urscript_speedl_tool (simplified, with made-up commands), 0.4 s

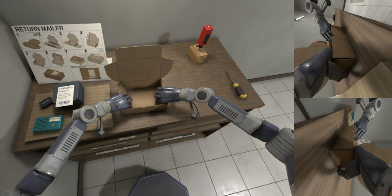R 98 631 376, -22 76 61, -97 -9 -23, 31, tips 15 23 124, 21 69 125, 4 70 125, -12 71 122, -28 72 109. L -117 629 333, -3 76 65, -98 10 -16, 35, tips 15 -23 124, 21 -75 125, 4 -70 125, -13 -70 121, -27 -72 109. Base. Camera 1473, 2 87 50, 100 -2 0

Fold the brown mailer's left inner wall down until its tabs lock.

right: speedl(in_tool([-0.065, 0.006, -0.077, 0.00, 0.00, 0.00]), a=5)
right: rq_move(173)
right: set_thumb([0.000, 0.000, 0.000])
right: set_index([0.000, 0.000, 0.000])
right: set_middle([0.000, 0.000, 0.000])
right: set_ring([0.000, 0.000, 0.000])
right: set_little([0.000, 0.000, 0.000])
left: speedl(in_tool([-0.065, -0.009, -0.077, 0.00, 0.00, 0.00]), a=5)
left: rq_move(174)
left: set_thumb([0.000, -0.004, 0.000])
left: set_index([0.000, 0.009, 0.000])
left: set_middle([0.000, 0.000, 0.000])
left: set_ring([0.000, 0.005, 0.000])
left: set_little([0.000, 0.003, 0.000])
set_base([0.000, 0.000, 0.000])
